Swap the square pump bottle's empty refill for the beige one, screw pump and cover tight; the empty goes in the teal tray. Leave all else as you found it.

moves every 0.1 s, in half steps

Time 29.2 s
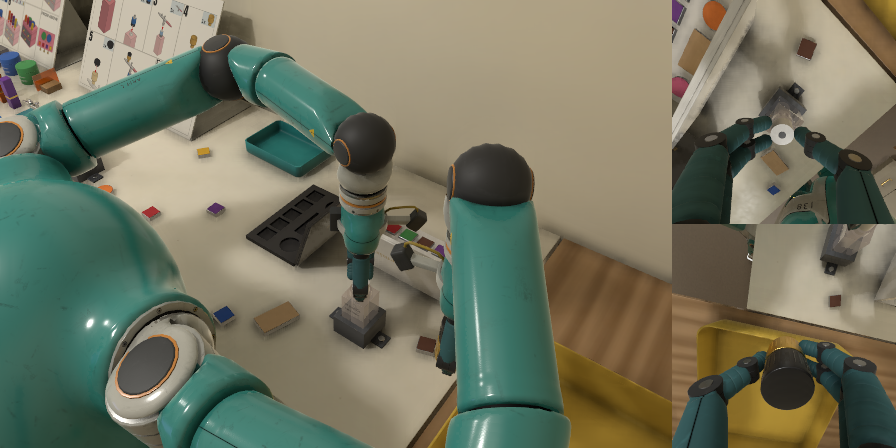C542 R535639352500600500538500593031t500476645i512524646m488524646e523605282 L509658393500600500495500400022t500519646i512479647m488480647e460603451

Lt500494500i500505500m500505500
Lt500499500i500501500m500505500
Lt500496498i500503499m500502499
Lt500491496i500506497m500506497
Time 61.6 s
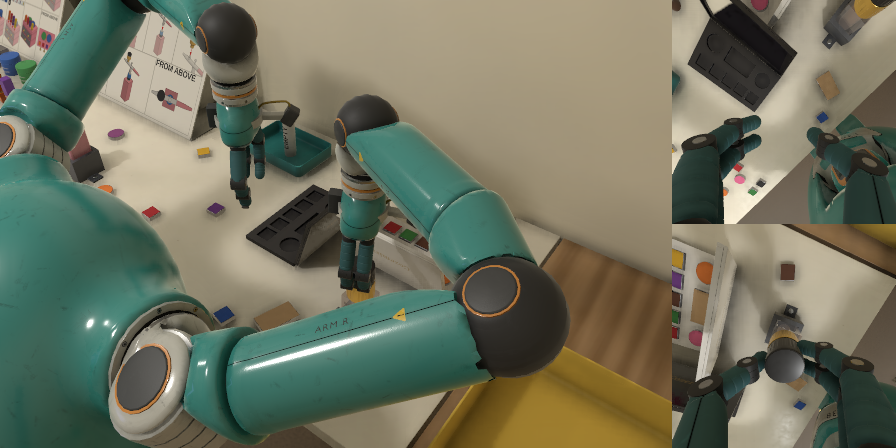C542 R510651395500600500466500406029t500476645i512522646m488522646e534592324 L467637424501600500496500400050t500534646i512467647m488467646e421583483

R500500500500608500500
R499500502498604499500e496490499
R499500502498564499500
R500500500500524500500
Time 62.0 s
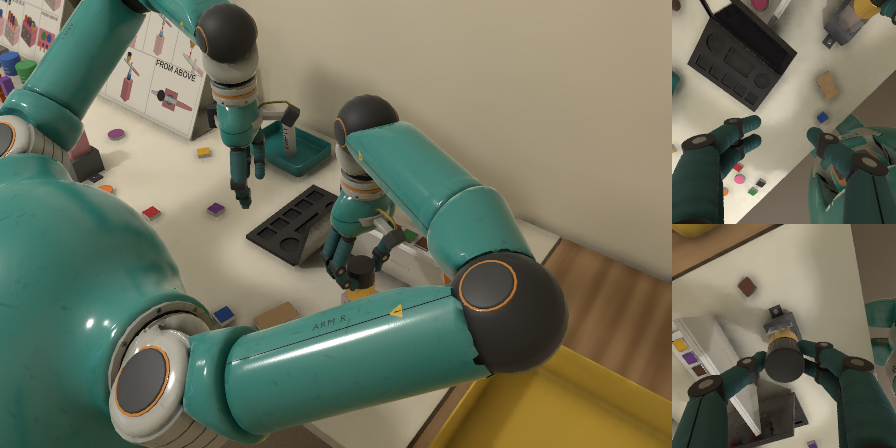C542 R510651395500600500415500447029t500476645i512522646m488522646e533591324 L467637424500600500496500400050t500534646i512467647m488467646e421583483

hold
hold
R500500500500526500500
R500500500500550500500
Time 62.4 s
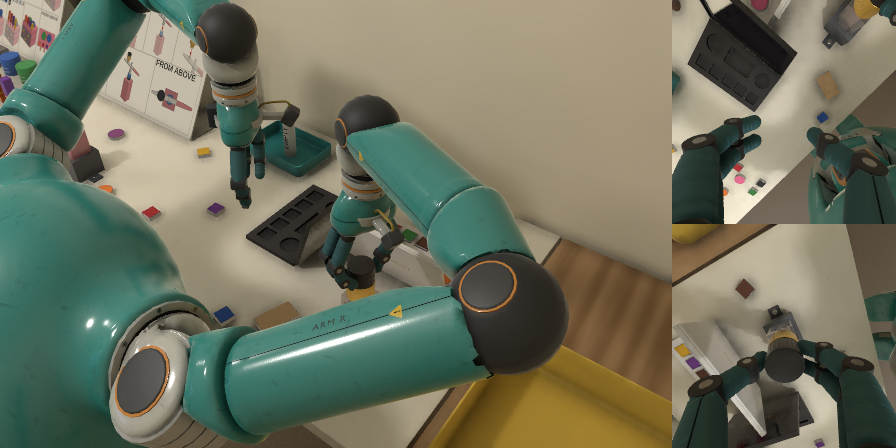C542 R510651395500600500411500455029t500476645i512522646m488522646e533591324 L467637424501600500496500400050t500534646i512467647m488467646e421583483

R500500500500558500500e499498502
R499500502500560500500
R500500503500562500500
R500500503498558499500i500478491m500475490
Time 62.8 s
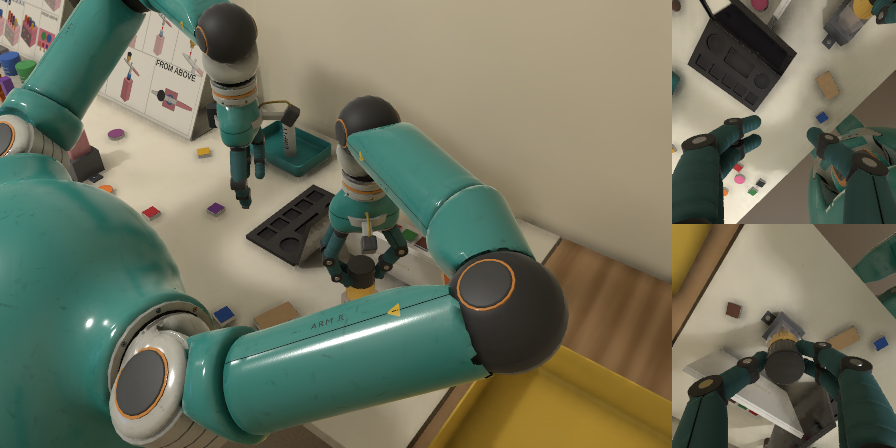C542 R510652395499600500400499496028t500476645i512520646m488523646e533590324 L467637424501600500496501400050t500534646i512467647m488467646e421583483

R501500506501536498500
R501500506501516498500
Ri500483493m500472489
hold
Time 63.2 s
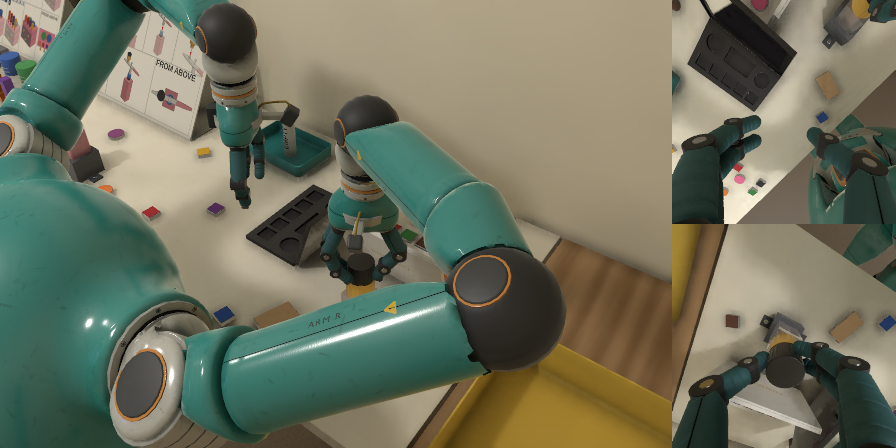C542 R510651395500600500401500512027t500477644i512517645m488525647e532589324 L467637424501600500496500400050t500534646i512467647m488467646e421583483

Rt500522491i500487495m500478492
R502500504t500508498i500496499m500492498
Rt500499500i500501500m500501500
Rt500498500i500502500m500502500
Rt500497500i500503500m500503500
Rt500496500i500504500m500503500
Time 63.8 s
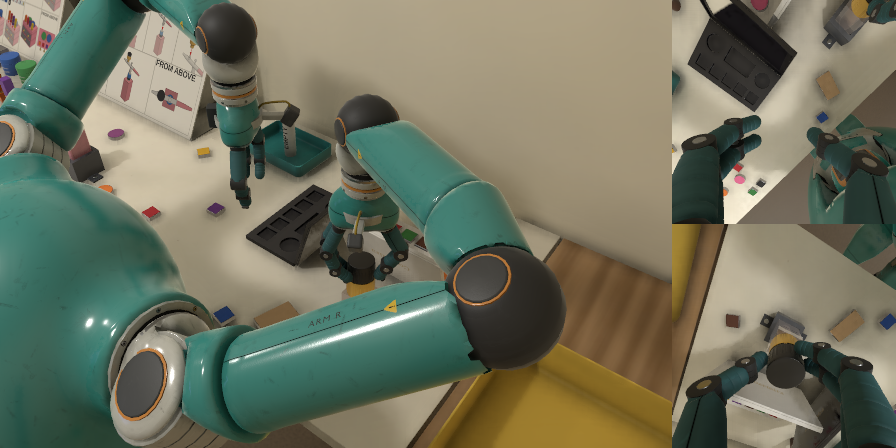C542 R510651395500600500401500513033t500474645i512519645m488528647e532589324 L467637424501600500496500400050t500534646i512467647m488467646e421583483

R502498501t500487501i500518501m500511500
R500486500t500480501i500530500m500518500
R500470500t500481501i500529500m500518500e498500499
R501450498t500488500i500516500
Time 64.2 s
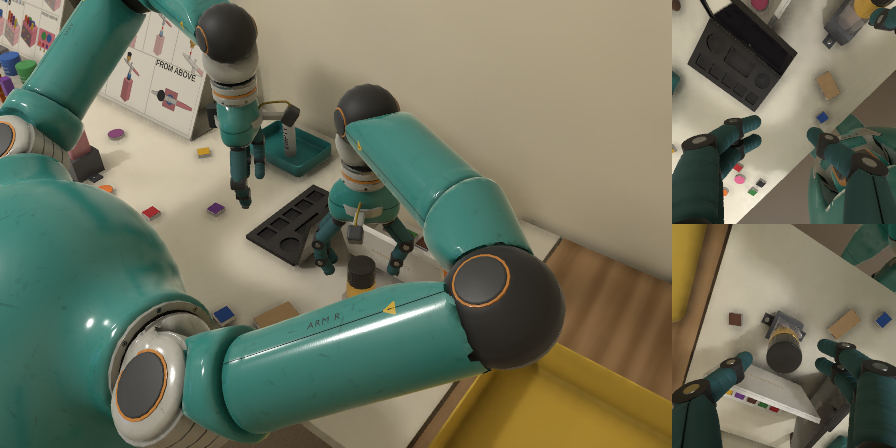C542 R510647395500600500401500513075t500454646i512548646m488545647e532588324 L467637424500600500496500400050t500534646i512467647m488467646e421583483

R506436492i500504500
R520434470
R535444448
R542460439
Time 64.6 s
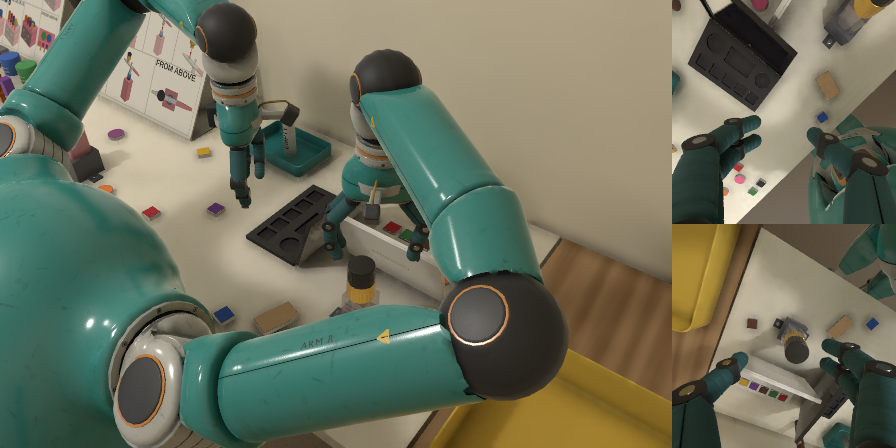C542 R515634388500600500401500513080t500451646i512549646m488548647e531588317 L467637424501600500496500400050t500534646i512467647m488467646e421583483

R540474442
R530484458
R521488473
R511494486
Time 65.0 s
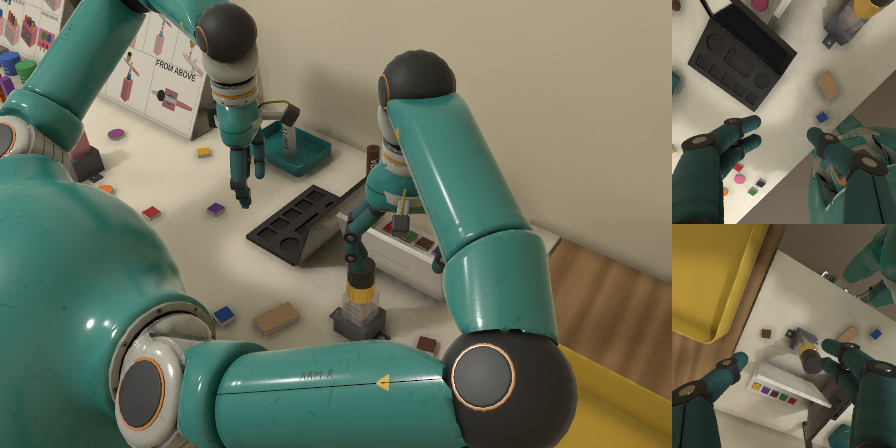C542 R521630379500600500401500513080t500451646i512549646m488548647e530591307 L467637424501600500496500400050t500534646i512467647m488467646e421583483

hold
hold
hold
hold
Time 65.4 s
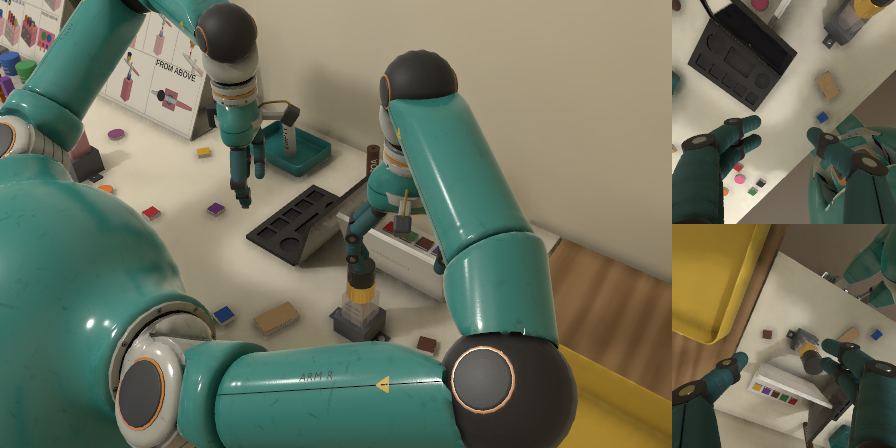C542 R521630379500600500401500513080t500451646i512549646m488548647e530592307 L467637424501600500496500400050t500534646i512467647m488467646e421583483

hold
hold
hold
hold
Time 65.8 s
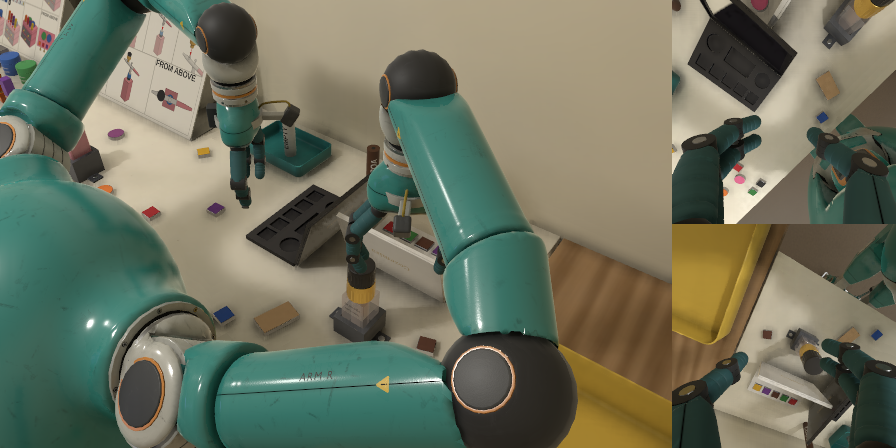C542 R521630379500600500401500513080t500451646i512549646m488548647e530592307 L467637424501600500496500400050t500534646i512467647m488467646e421583483

hold
hold
hold
hold
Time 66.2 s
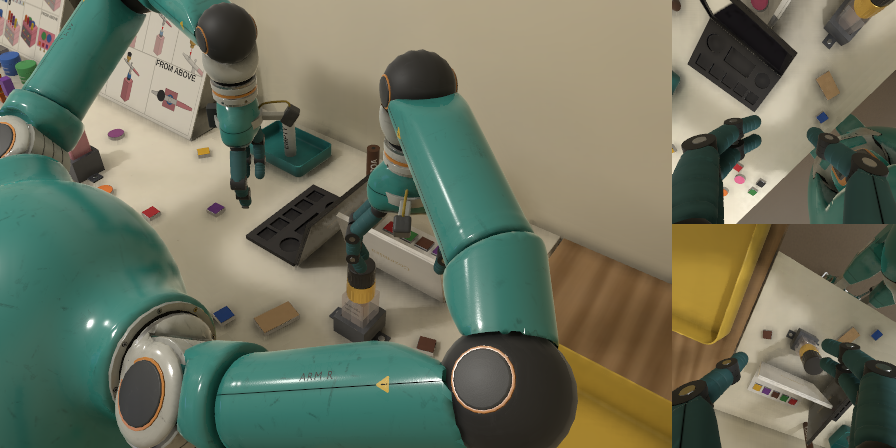C542 R521630379500600500401500513080t500451646i512549646m488548647e530592307 L467637424501600500496500400050t500534646i512467647m488467646e421583483

done
